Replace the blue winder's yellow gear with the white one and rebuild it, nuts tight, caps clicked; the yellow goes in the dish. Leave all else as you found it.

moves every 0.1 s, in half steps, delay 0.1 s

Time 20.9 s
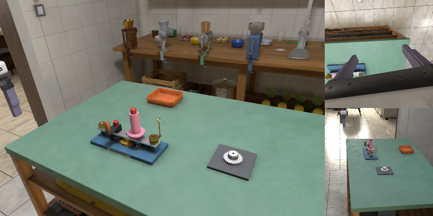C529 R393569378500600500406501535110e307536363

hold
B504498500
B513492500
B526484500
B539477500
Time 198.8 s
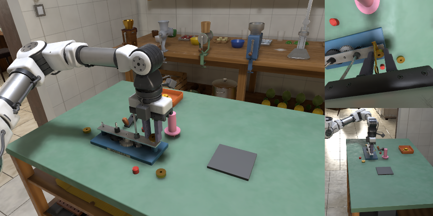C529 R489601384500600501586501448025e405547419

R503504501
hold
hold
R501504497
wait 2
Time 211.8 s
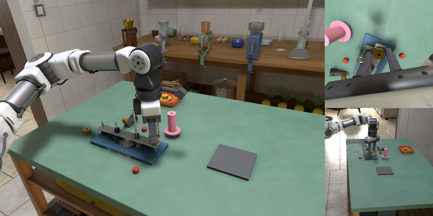C529 R489600385500600500507500400035e406556422

R502498499500490500500
R502500499500452500500
R500500500500410500500
R498500501502388499500
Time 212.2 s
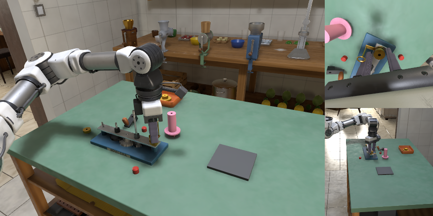C529 R489600384500600500530500405035e406553421

R500498500502384499500
R499500498500384500500
R500500500500384500500
R500500500500384500500e496478493
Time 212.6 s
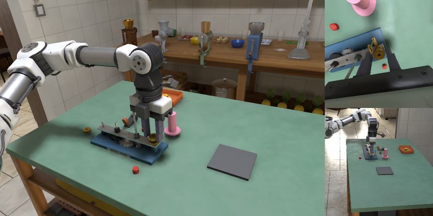C529 R489600384500600500591500459035e404544418

R502500499501382497500e500500500
R500500500499382498500
R500500500500392500500
R500498500500432500500
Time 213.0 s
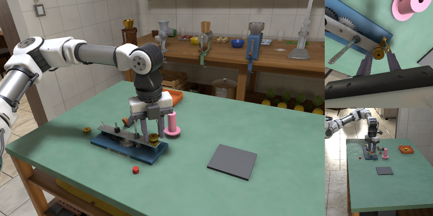C529 R489600384500600500591500542035e404540417

R500500500500474500500
R500500500
hold
R499500498500500500465
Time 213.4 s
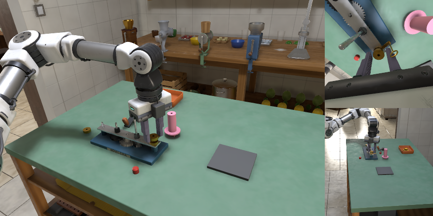C529 R489600384500600500580500560035e404539417

R500500500
hold
hold
hold
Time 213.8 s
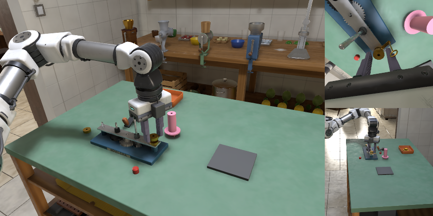C529 R489600384500600500580500560032e404539417

hold
R500500500500508500500
R500500500500548500500
R500500500500590500500e506536513
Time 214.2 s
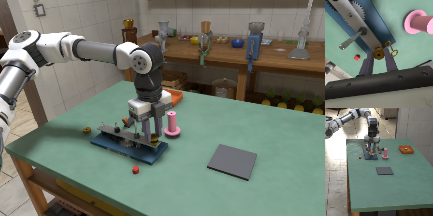C529 R489600384500600500584500555026e404540417

R500500500500612500500
R500500500500616500500
R500500500500616500500e508542512
R500500500500616500500
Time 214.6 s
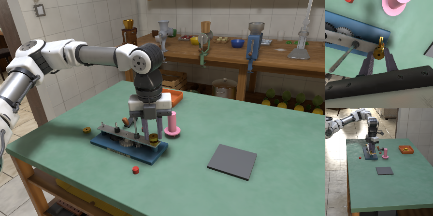C529 R489600384500600500598500478026e405549420

R500500500501618502500
R500500500501618502500
R500500500499616503500e506522504
R500500500499608503500e500500500
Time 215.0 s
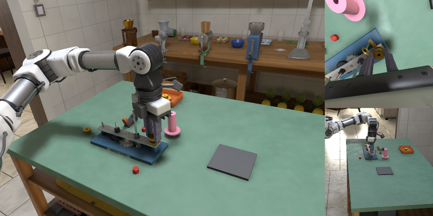C529 R489600384500600500547500412026e407555421

R498500501500570500500
hold
R498500501500504500500
hold
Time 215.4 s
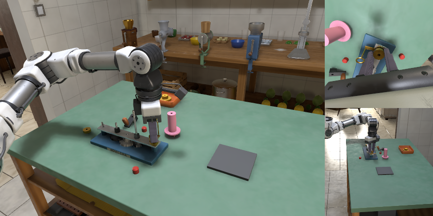C529 R489600384501600500508500400026e406555421

R500500500501500502510
R500500500501500502508
hold
hold
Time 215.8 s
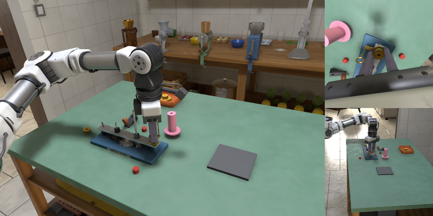C529 R489600384500600500507500400036e407555421

R500500500500490500500
R500500500500452500500
R498500501500410500500
R500500500501388497500
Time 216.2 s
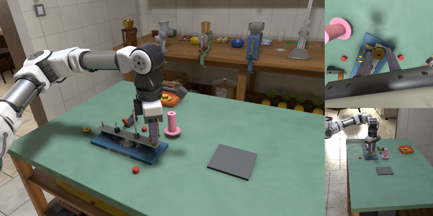C529 R489600384500600500530500405034e406551420

R500500500501384497500
R500500500500384500500
R500500500500384500500e494464489
R500500500500384500500e499492498
